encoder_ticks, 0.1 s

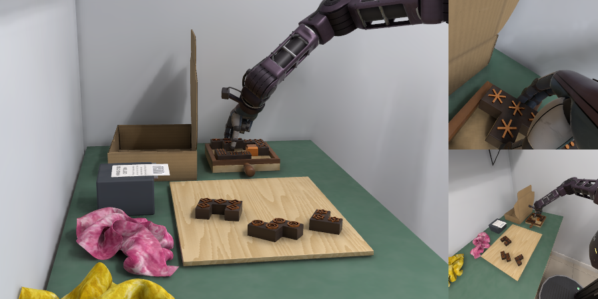R joints 83 56 -121 79 49 -65 142, 520 -445 827, 24 0 -97, 1 -100 0, 50, tips 13 7 105, 20 69 105, 5 69 106, -8 36 47, -18 35 43. Torso joints 681. Base. Camera 749 1040 1224, -14 -95 -27, -99 14 1
2991,2683,670,2950,2604,1305,3660,50,13,7,105,20,69,105,5,69,106,-8,36,47,-18,35,43,681,0,0,2048

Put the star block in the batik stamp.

2984,2680,672,2942,2604,1310,3659,35,15,27,103,19,59,104,5,61,103,-8,35,47,-18,35,43,681,0,0,2048
